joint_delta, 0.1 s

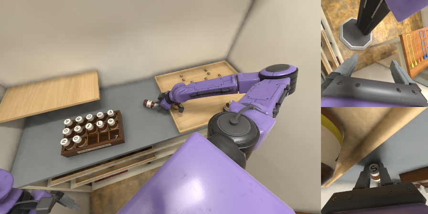R joints 73 97 75 127 -111 -30 22, 435 -338 23, 55 28 -79, -46 89 0, 28. L joints 167 0 10 139 22 -68 66, 239 200 165, -50 1 -86, -54 77 32, 94. Torso joints 737. Base. Head -44 55. Camera 102 -50 642, 41 -40 -82, -69 -72 0

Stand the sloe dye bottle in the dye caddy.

R520530530530572452471472 L501500499501500501499500 B500500500
